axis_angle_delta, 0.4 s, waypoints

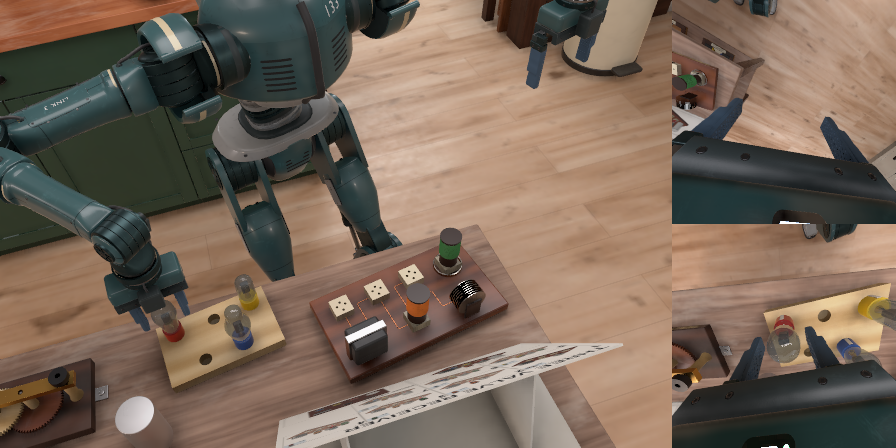R 310 -427 87, -1 -1 -100, 16 99 -1, 57. L 412 328 294, 0 0 -100, 0 100 0, 110. Base. Camera 922 -418 884, -57 31 -76, 55 83 -7

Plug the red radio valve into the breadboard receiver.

right position: 0.0 0.0 -1.5; rotation: 0.11 -0.97 -0.20 0.1
left position: 0.0 0.0 0.0
